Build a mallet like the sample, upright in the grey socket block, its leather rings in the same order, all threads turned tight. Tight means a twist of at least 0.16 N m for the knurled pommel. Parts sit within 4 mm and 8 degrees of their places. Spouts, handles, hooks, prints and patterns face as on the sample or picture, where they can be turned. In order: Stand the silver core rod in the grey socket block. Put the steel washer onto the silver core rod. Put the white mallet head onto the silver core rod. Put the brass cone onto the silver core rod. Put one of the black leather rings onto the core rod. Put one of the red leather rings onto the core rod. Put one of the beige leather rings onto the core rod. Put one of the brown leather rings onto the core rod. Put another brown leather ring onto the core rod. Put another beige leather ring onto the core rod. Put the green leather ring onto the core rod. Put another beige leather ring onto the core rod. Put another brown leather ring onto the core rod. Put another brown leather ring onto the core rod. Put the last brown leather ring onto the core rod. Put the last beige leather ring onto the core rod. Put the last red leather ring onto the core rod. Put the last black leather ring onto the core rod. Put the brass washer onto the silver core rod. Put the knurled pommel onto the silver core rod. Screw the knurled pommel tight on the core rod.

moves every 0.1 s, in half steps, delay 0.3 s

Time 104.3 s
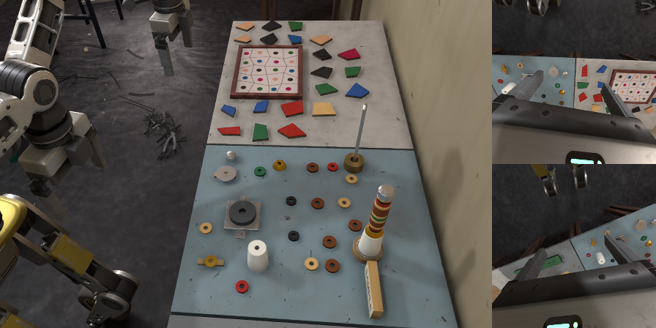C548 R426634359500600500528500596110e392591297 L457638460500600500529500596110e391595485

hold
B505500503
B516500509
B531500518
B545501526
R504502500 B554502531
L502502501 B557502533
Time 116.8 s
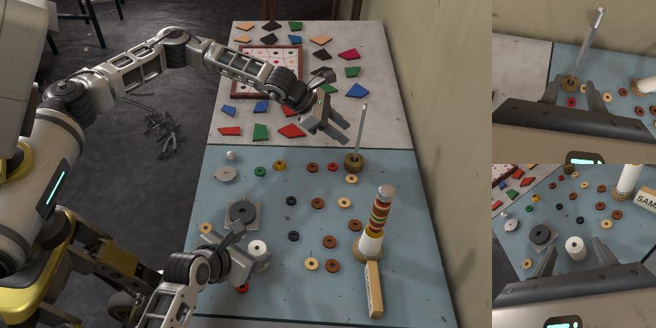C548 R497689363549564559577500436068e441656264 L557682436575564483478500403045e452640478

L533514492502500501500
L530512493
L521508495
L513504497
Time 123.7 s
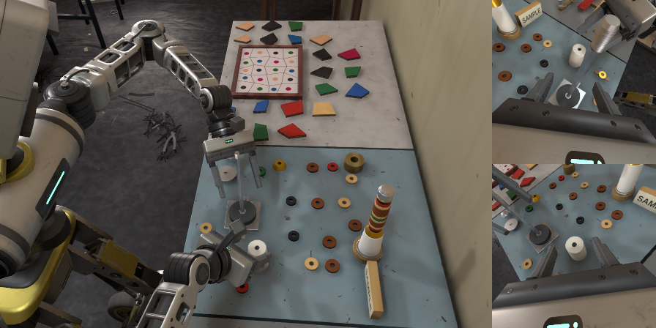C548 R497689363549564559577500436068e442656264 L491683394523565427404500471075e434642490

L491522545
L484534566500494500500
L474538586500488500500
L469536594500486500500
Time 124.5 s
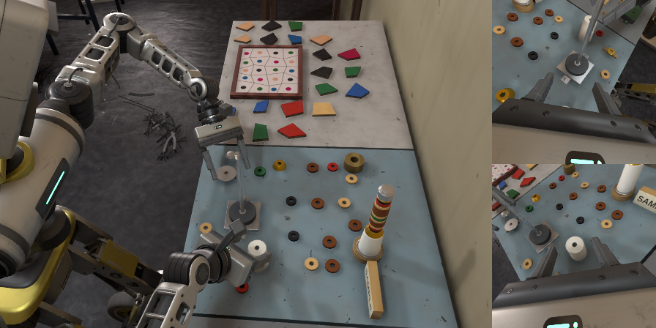C548 R497689363549564559577500436068e442656264 L484692417529565429407501463075e414639497

L495518522
L498512508
hold
hold
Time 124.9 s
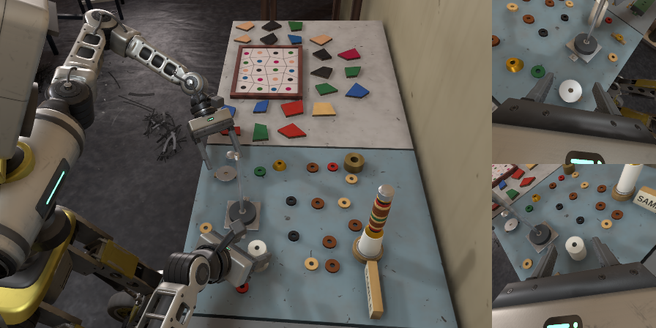C548 R497689363549564559577500436068e442656264 L480697430533564431410500457075e402637498

hold
hold
L501508498
L500518496
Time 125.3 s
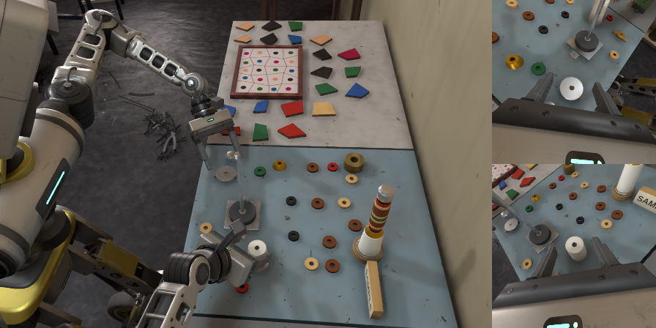C548 R497689363549564559577500436068e442656264 L480698430532564431410500457075e401637498

L501530494
L501536494
L502530496
L502518496
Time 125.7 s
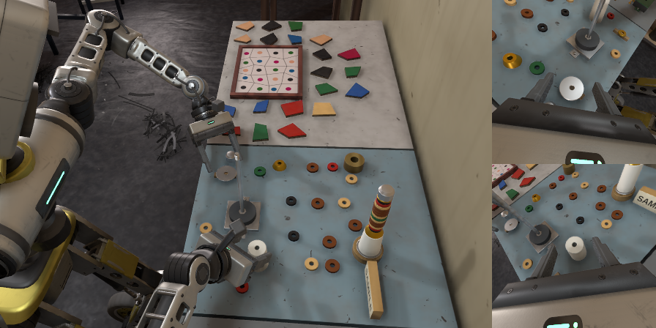C548 R497689363549564559577500436068e442656264 L480701430532564431409500458075e402637498

L501508498
hold
hold
hold
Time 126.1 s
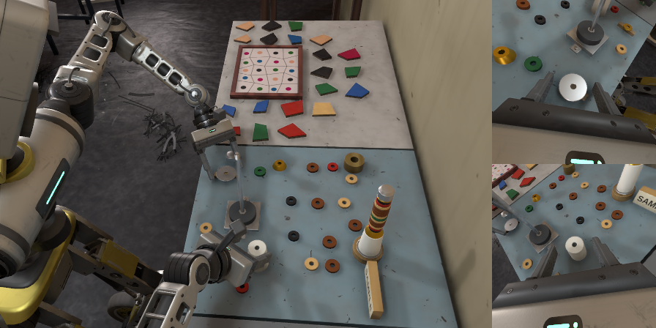C548 R497689363549564559577500436068e442656264 L480706429532564431409500458075e406638497

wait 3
L500500500500498500460
L500500500500498500460
L500500500500500500460
L500500500500502500490
L501492498500500500490
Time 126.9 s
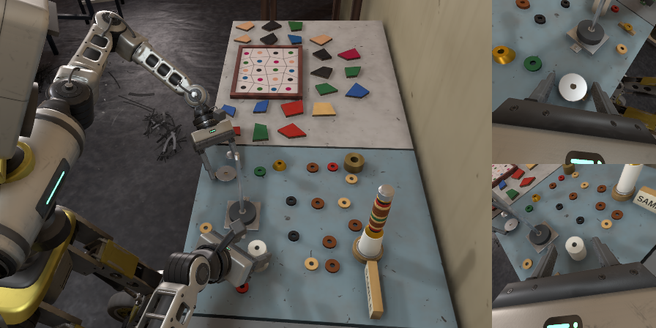C548 R497689363549564559577500436068e442656264 L480707429533564431410500457053e406638497

L502478496500500500490
L505454487
L509428469500502500500
L513410457500504500500
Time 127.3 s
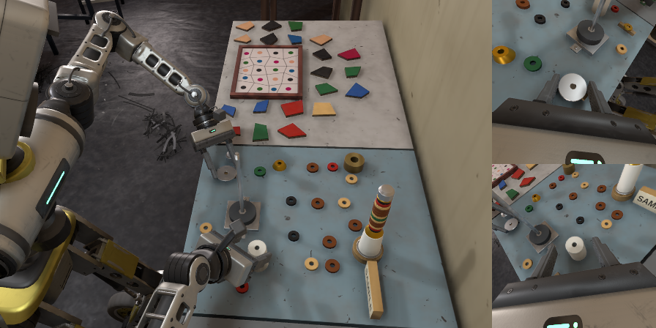C548 R497689363549564559577500436068e442656264 L480706429533564431410499457053e406638497

L517404450500506500500
L515402449498506499500
L514400451498508499500
L512398455500508500500
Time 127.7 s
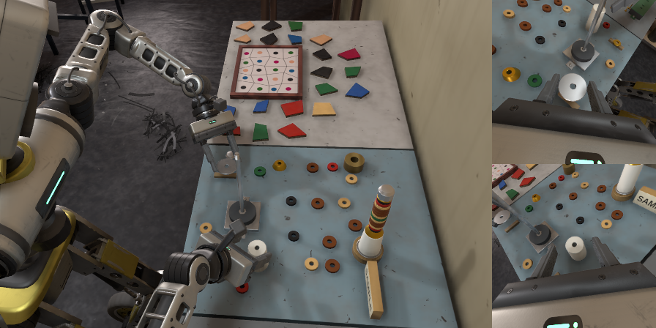C548 R497689363549564559577500436068e442656264 L482690422531565430409500459053e407637497

L511398461500506500500
L508402466498504499500
L507414472497504501500
L506436476
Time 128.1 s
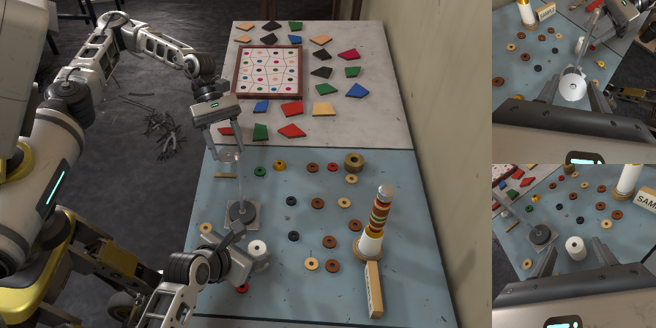C548 R497689363549564559577500436068e442656264 L485671413528565429407500464053e414638497

L507464479500502500500
L506486483
hold
L501500498
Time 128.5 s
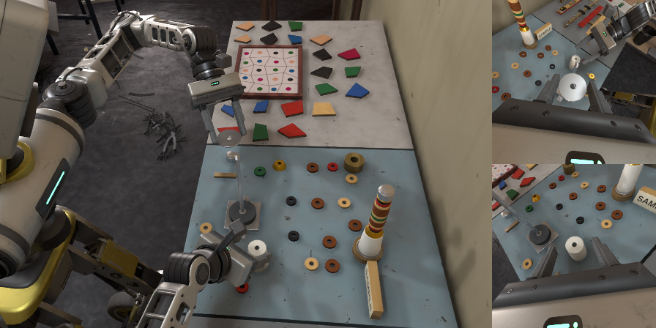C548 R497689363549564559577500436068e442656264 L487652406525565428406499466053e423637494

hold
hold
hold
L501500494
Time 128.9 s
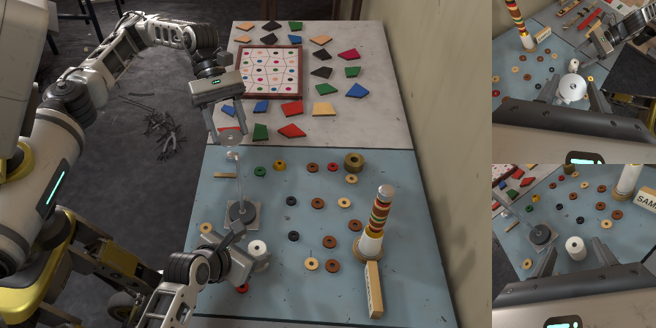C548 R497689363549564559577500436068e442656264 L488651404525565428406500466053e426637493

L504500488e509494496
L507500477e521492490
L512500468e529494488
L513502466
L510500471
L506500480
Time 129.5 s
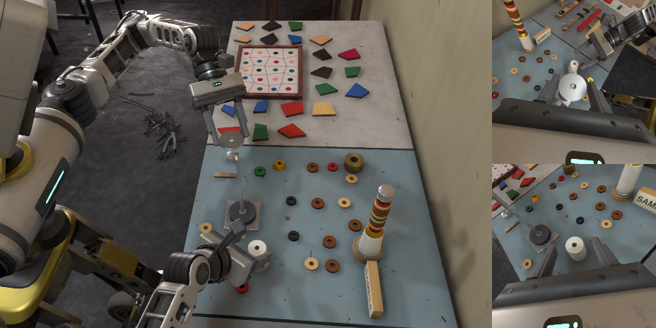C548 R497689363549564559577500436068e441656264 L488651401525565428406500467053e429636493

L504502488
L503506495
L501510498
L498508499
